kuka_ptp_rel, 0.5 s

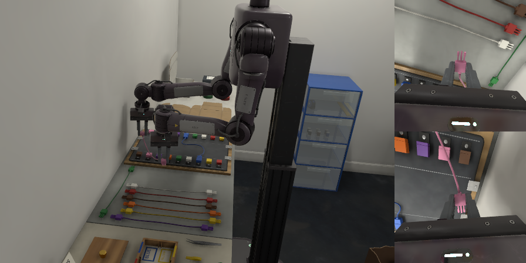R joints 13 -2 -7 75 1 -88 84, 517 -169 105, 0 0 -100, 98 21 0, 21. L joints 0 0 -14 90 -69 -90 5, 380 78 107, 1 0 -100, 98 21 1, 21. Torso joints 934. Base. Camera 206 1398 852, 3 -91 -42, -100 -6 6

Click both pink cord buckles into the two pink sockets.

R: PTP_REL {A1 -0.29, A2 0.06, A3 -0.36, A4 0.52, A5 0.13, A6 -0.15, A7 0.21}
R: GRIP(0.0)
L: PTP_REL {A1 -0.38, A2 0.08, A3 0.25, A4 0.48, A5 -0.21, A6 0.06, A7 -0.04}
L: GRIP(0.0)
SET_base({forward 25.2, left -38.9, turn_left -12.93})
